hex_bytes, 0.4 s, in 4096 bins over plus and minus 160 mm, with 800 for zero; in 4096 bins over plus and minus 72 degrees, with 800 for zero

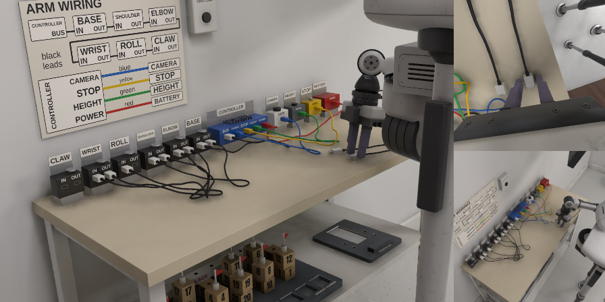R 302 439 1286, -17 98 -10, 46 -1 -89, 29. Base. Camera 460, -2 31 95, 100 6 0

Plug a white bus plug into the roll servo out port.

8187F985A800800800FFF800800800
